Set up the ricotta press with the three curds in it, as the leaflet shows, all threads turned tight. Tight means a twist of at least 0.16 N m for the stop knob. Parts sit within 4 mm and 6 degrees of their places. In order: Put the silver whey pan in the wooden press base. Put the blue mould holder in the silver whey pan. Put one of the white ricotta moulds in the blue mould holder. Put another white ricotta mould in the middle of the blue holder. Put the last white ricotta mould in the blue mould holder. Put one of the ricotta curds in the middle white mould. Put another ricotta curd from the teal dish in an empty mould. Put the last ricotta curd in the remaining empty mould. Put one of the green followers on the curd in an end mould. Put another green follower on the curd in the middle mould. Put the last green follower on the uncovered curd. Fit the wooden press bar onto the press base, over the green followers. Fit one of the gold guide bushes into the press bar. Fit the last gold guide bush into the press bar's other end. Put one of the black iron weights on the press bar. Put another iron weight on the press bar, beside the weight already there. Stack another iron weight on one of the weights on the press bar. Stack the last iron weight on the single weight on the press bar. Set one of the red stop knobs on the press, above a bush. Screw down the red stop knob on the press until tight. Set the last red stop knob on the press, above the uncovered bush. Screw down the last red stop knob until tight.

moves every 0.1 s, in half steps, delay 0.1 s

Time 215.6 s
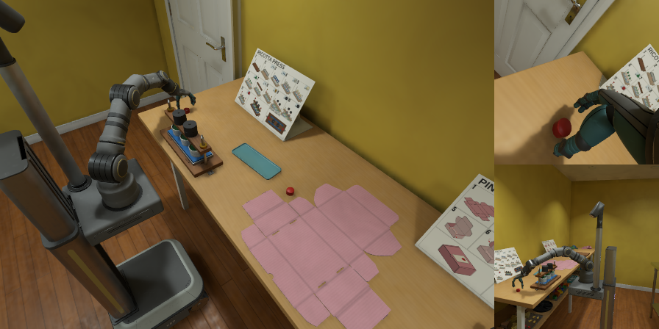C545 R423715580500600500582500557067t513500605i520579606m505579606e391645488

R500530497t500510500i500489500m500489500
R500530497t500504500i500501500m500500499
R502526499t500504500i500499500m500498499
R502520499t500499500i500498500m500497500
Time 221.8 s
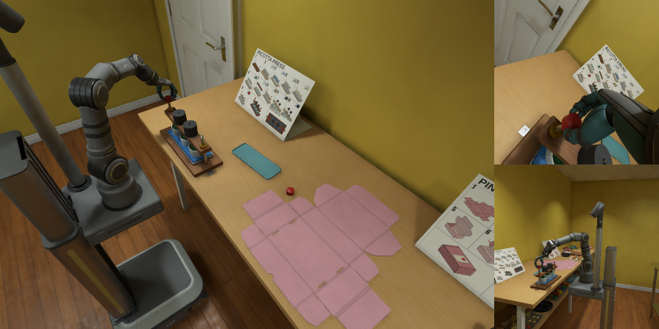C545 R414678539499600500588501547024t512522604i521557605m505559605e386616448

R504500499499632498500
R503500498500634500500
R502500499500634500500
R500500497500606500500
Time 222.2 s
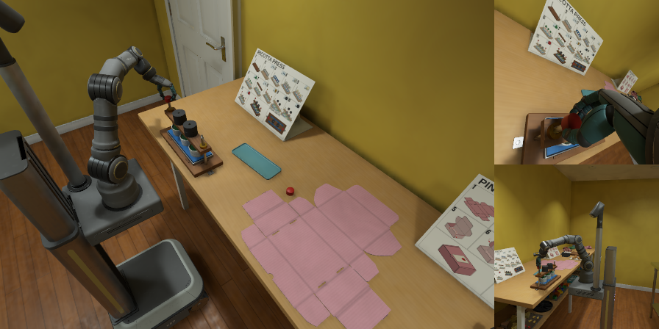C545 R414678539500600500597500475024t513521604i520557605m505558605e390623465

R500500497497564500500
R500498497
R500498497500508500500t501511497i499495499m501495499
Rt500510498m501496499
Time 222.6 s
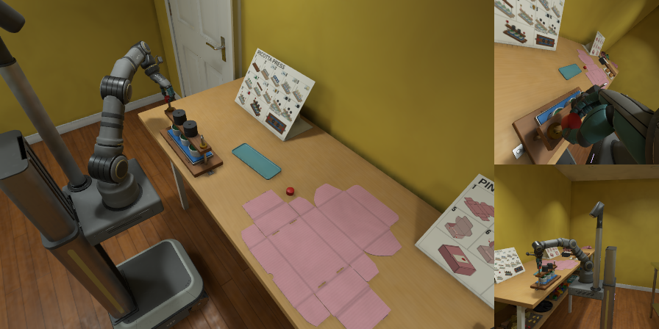C545 R415678539500600500575500434024t513522604i520557605m504558605e392631476

hold
hold
R502498499500494500500t500507498i500497499m500497499
R500498497500486500500t500502500i500499500m500499500
R500498497500476500500t500499500i500501500m500501500
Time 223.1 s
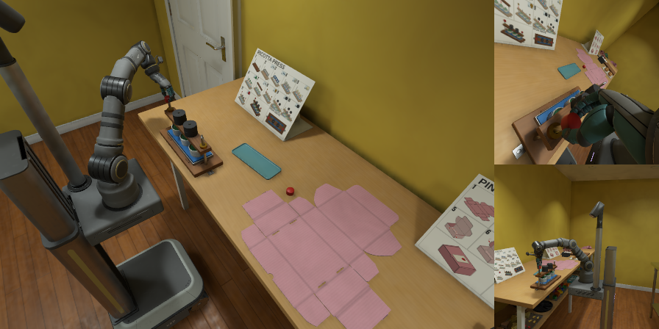C545 R414678539500600500575500434025t513521604i520558605m505558605e392631476

R502498499501462502500t500498500i500501500m500501500
R502500499501430502500t499498500i500502500m500502500
R502498499501396502500t499498500i500503500m500503500
R502498499500372500500t499493500i500507500m500507500
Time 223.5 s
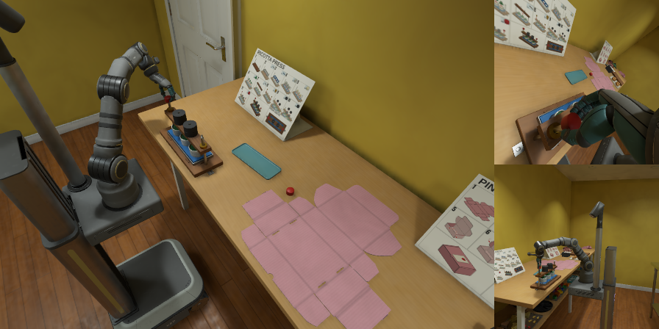C545 R414678539500600500586500450029t514519604i520560605m505560605e391628471

R500498497500362500500t499488500i500512500m500512500
R500498497500360500500t499484500i500516500m500515500
R500498497502360499500t500486500i500513500m500513500
R500500497502364499500
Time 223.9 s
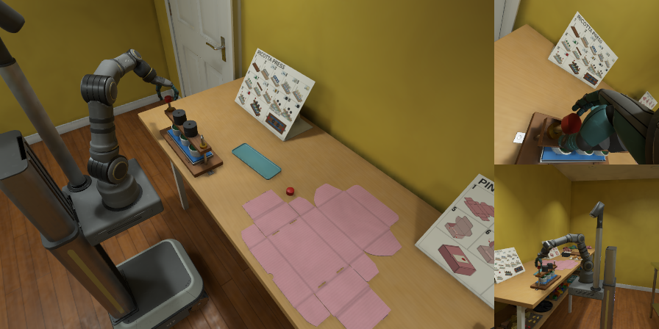C545 R414678539499600499598501521052t513508605i520572605m505572606e388618454

R502500499503370500500
R503498500503376500500m500501500
R506496501503382500500
R506494508504396499500
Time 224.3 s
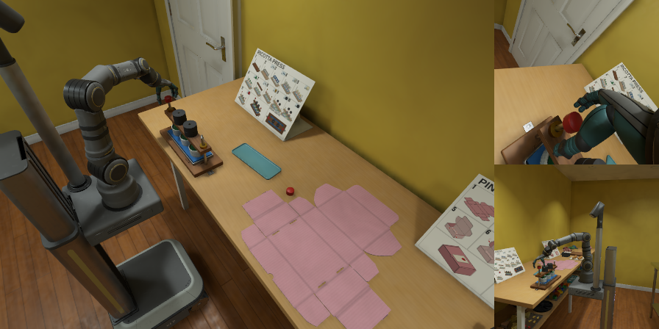C545 R414679539499600498558502582068t513499605i520580605m505580606e384615441

R508494524504428499500
R509496538
R508498539
R503500533
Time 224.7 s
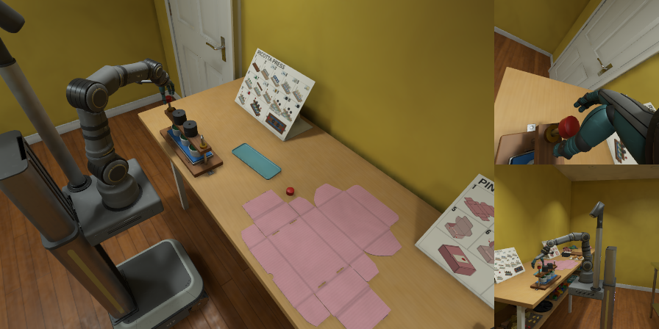C545 R415678541500600500515500599069t513499605i520580605m505580606e387616443

R491500525
R483498521
R481498525t501506501
R485498529t501508501
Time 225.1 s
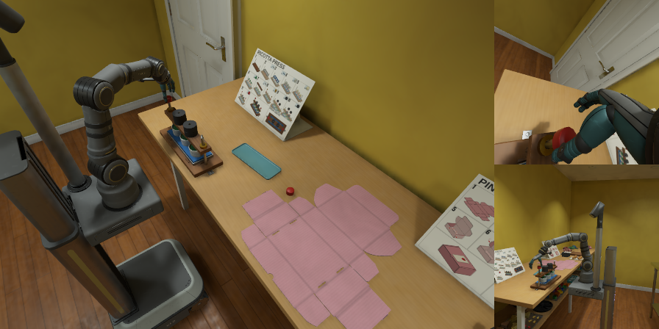C545 R414678546500600500514500599074t512493603i520580605m505580606e389617447

R496500531t500510501
R509500528500500500500t498510501
R523502523t497509501
R532500516t495507501
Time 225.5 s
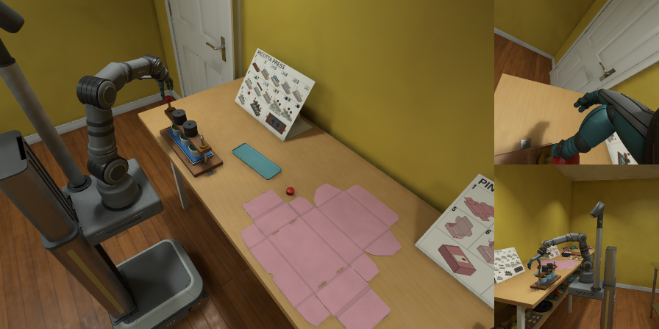C545 R412678550500600500514500599070t516497604i520580605m505580606e390617450

R538500503
R538500493t492501500
R534500482t492498500
R526502475t492494499
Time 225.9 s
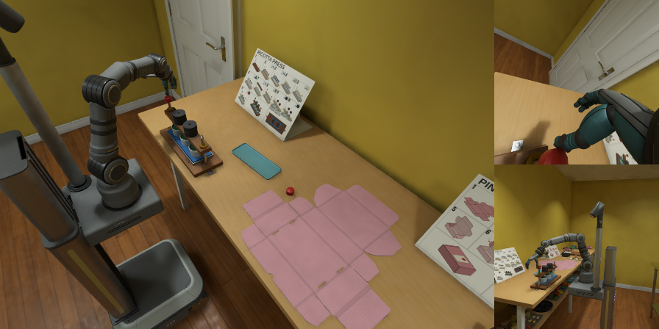C545 R416678553500600500514500599059t516508605i520580605m505580606e393618452

R514502469t494491499
R503502468t497488498
R488500469t500487498
R479500476t503489499
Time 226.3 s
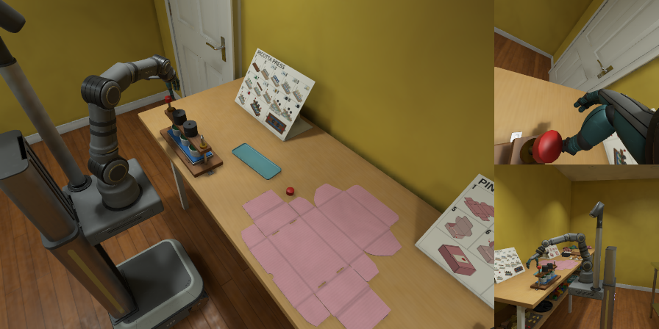C545 R419678549500600500514500599062t507505605i520580605m505580606e392618450

R469498486t506490499
R465500497t508493500
R466498509t510497500
R473500518t511502501
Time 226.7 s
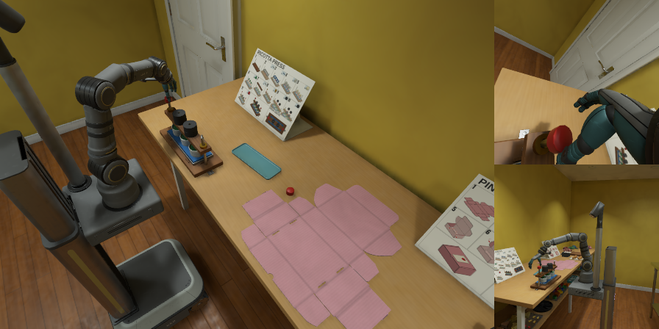C545 R416678546500600500513500599075t505492603i520580605m505580606e390617447

R482500526t509505501
R495500529t506507502
R509500528t502508501
R520500523t500508501
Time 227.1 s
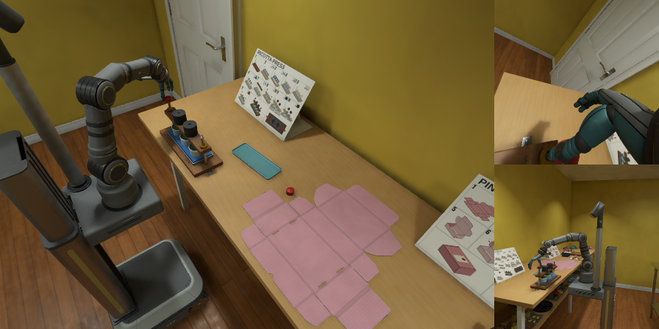C545 R412678549500600500513500599074t517493603i520580605m505580606e390617449

R529500515t497507501
R534500504t495505501
R537500492t492502500
R535500483t491500500
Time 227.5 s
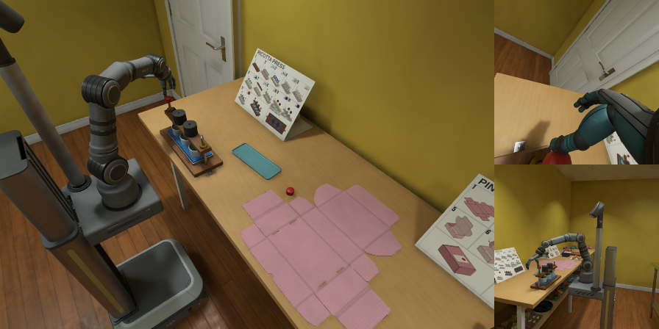C545 R415678553500600500514500599065t521502605i520580605m505580606e392618452

R528502474t489495500
R517502467t488491499
R503504465t490486498
R488502469t495484498
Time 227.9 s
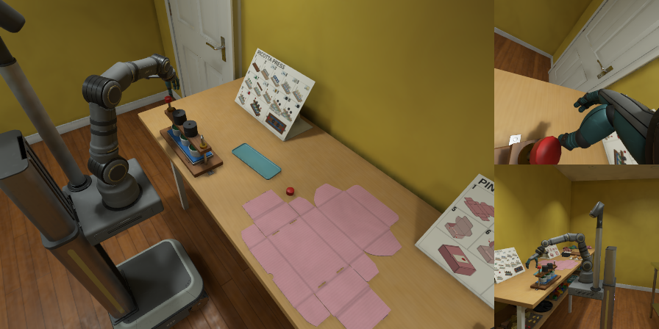C545 R419678550500600500514500599057t511511605i520580605m505580606e393618451

R477500477t500486498
R469500486t504489499
R465500497t506494499
R468500507t508498500
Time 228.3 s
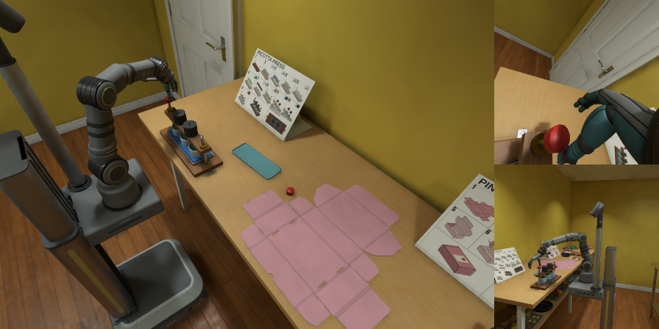C545 R417679546500600500513500599073t504494603i520580605m505580606e390617447

R476500518t508502501
R484500525t508505502
R496500531t507507502
R509500528t503509502
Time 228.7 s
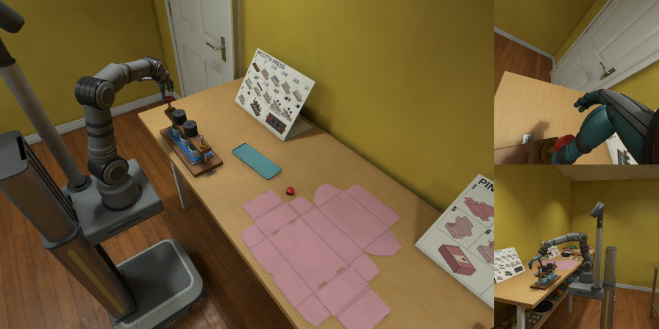C545 R412679548500600500513500599077t513490603i520580605m505580606e390617448

R520500523t500509501
R527498515t498508501
R523500507t495507501
Rt493504500
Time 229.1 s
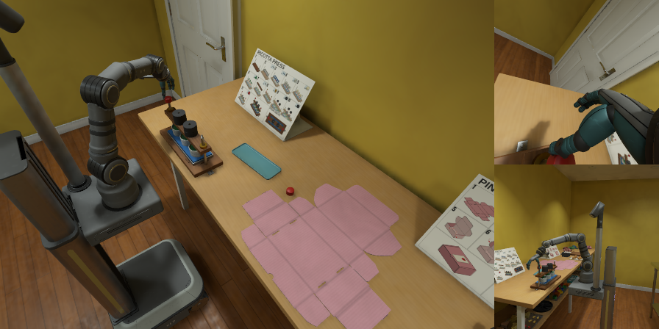C545 R413679552500600500514500599069t520498604i520580605m505580606e392618451

Rt491502500
Rt490499500
Rt490497499
Rt491495499
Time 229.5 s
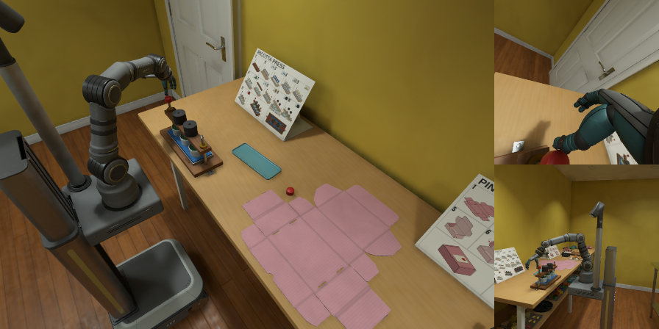C545 R415679553500600500514500599062t517505605i520580605m505580606e393618452

Rt492493499
R505500496t493492499
Rt493490498
Rt494490498
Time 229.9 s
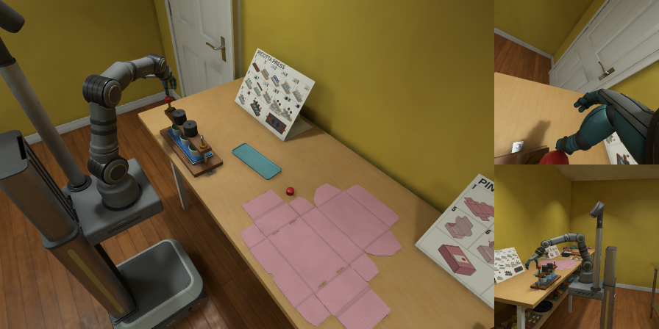C545 R415679553500600500514500599062t513505605i520580605m505580606e393618452

Rt494489498
R505500494t494488497
R513500490t495487497
R523500487t495486497
R530500480t495485497
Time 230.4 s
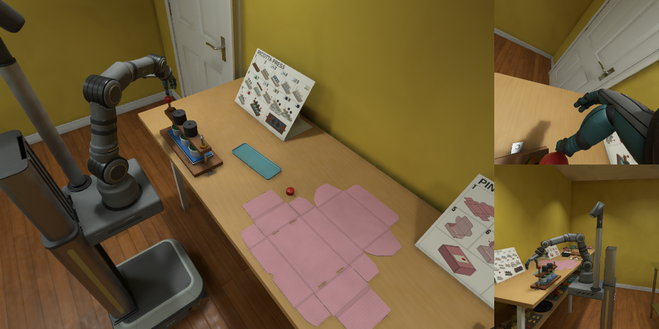C545 R415679553500600500514500599063t512504605i520580605m505580606e393618452

R529502472t494483496
R519502465t496482496
R505500464t500483496
R491500469t504491498
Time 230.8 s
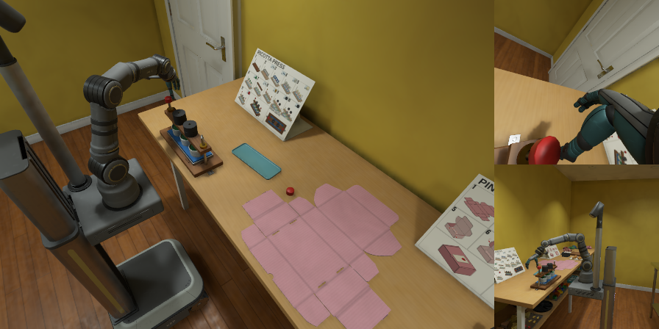C545 R420679550500600500514500599071t505496603i520580605m505580606e393618451

R483498475t505499500
R478500484t505508503
R472500494t504510503
R471498505t503509502
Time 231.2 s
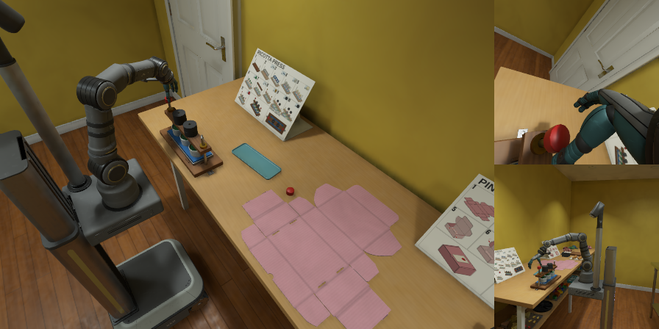C545 R417679546500600500514500599077t510490602i520580605m505580606e390617447

R471500515t503509502
R478500524t504510502
R489500531t504511502
R504500532t502512502
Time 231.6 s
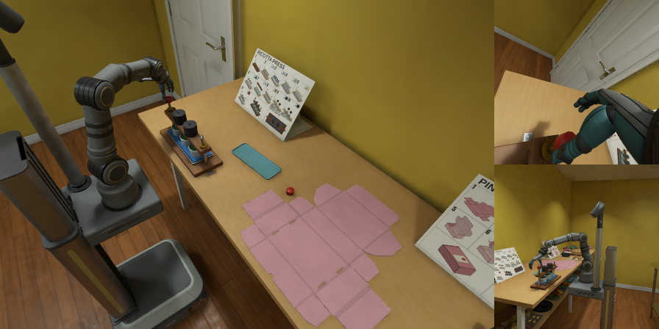C545 R413679547500600500513500599075t512493603i520580605m505580606e390617447

R516500528t500512501
R529502521t498510501
R534500512t496507500
R537500499t494503500
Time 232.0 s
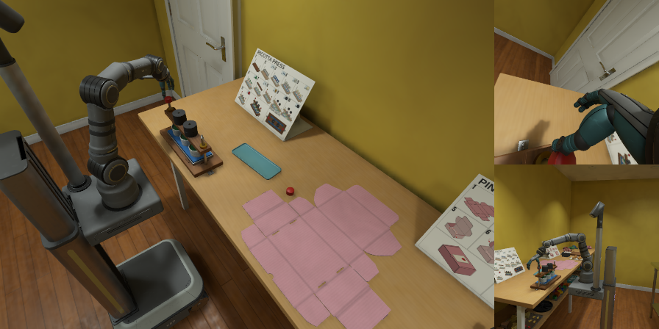C545 R413679552500600500514500599064t518504605i520580605m505580606e392618451

R537500489t493499500
R530500480t493495500
R522502473t493491499
R508502468t494488499
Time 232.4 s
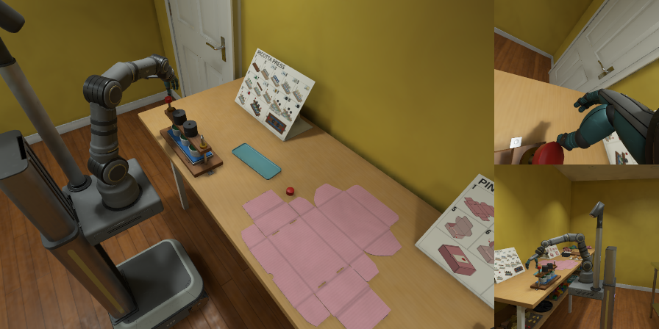C545 R418679552500600500514500599056t514511605i520580605m505580606e393618452

R496502468t497486498
R482500473t501486498
R473500481t504488498
R467498493t507491499
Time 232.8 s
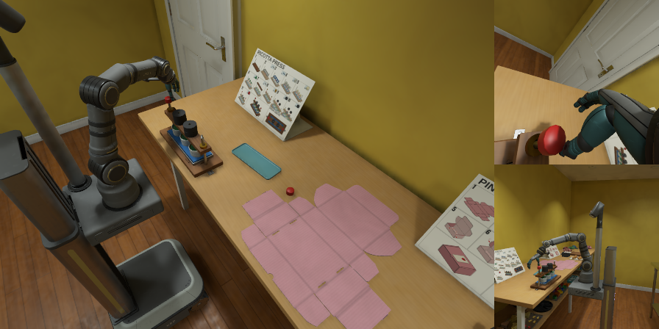C545 R419679547500600500513500599066t505502604i520580605m505580606e392617448

R465498504t509495500
R470498513t510499501
R477498523t510502501
R489500529t508505502
